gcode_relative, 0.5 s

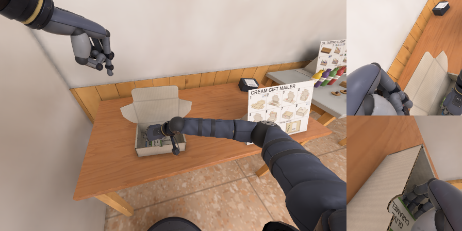R 543 29 814, 47 0 -88, -1 100 0, 50, tips 15 13 124, 21 77 126, 4 78 125, -12 71 121, -28 73 109. L 458 111 1240, 9 -6 -99, -82 56 -11, 0, tips 21 -44 81, 18 -48 125, 6 -43 74, -10 -40 66, -22 -39 60. Base. Head -8 44. Camera 132 -11 1379, 71 -10 -70, -14 -99 0

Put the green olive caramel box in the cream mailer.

T1 G91 G1 X0.7 Y0.0 Z-1.0 A0.0 B0.0 C0.0 S61.2
T1 M100 (thumb) -0.7 -20.7 1.9
T1 M100 (index) 0.6 15.2 1.2
T1 M100 (middle) -0.2 12.9 1.5
T1 M100 (ring) 0.0 9.5 0.0
T1 M100 (little) 0.0 9.6 0.0
